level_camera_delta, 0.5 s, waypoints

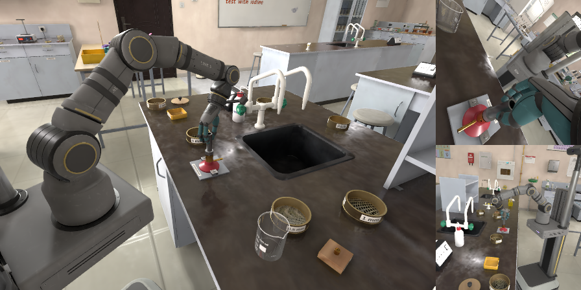R -22 382 667, 0 100 0, -63 0 -78, 18, tips 13 23 104, 20 54 105, 6 54 105. Camera 503, 1 52 85, 100 -2 0

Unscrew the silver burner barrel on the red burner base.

R501496499500382500482t501517495i499490498m499491497
